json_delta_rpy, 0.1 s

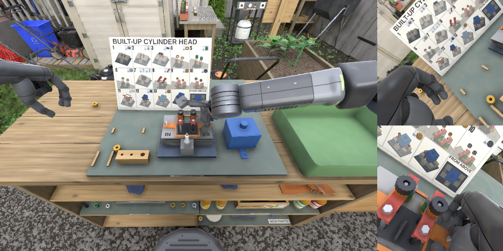R 464 -52 74, 0 10 -99, 100 0 0, 19, tips 16 23 106, 17 71 107, 7 44 73, -10 40 63, -22 39 58. L 370 332 242, 0 0 -100, -97 26 0, 25, tips 15 -26 124, 24 -67 125, 7 -67 126, -10 -40 66, -22 -39 60. Base. Head 0 45. Camera 72 0 494, 68 0 -73, 0 -100 0

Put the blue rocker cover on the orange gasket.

{"right": {"position": {"x": -0.1, "y": 0.1, "z": 5.3}}, "left": {"position": {"x": 1.5, "y": -9.8, "z": -1.6}, "rotation": {"roll": 0.1, "pitch": 0.0, "yaw": -0.2}, "grip": 0.29, "thumb": {"thumb_x": 0.1, "thumb_y": 2.9, "thumb_z": 0.0}, "index": {"index_x": 0.0, "index_y": -3.1, "index_z": 0.0}, "middle": {"middle_x": 0.5, "middle_y": -3.5, "middle_z": 0.2}}}
